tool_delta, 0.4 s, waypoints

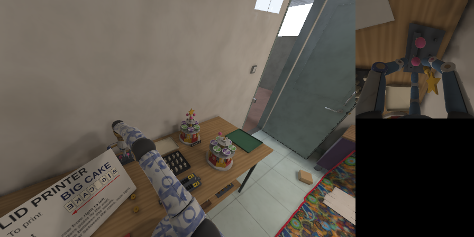R -370 677 586, -6 100 7, -20 -8 98, 34, tips 0 -25 147, 22 13 147, -22 13 147. Base. Camera 769, 0 55 84, 100 0 0

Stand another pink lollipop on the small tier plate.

R499503525500500500499t500500500i499500500m500500500 B500500500
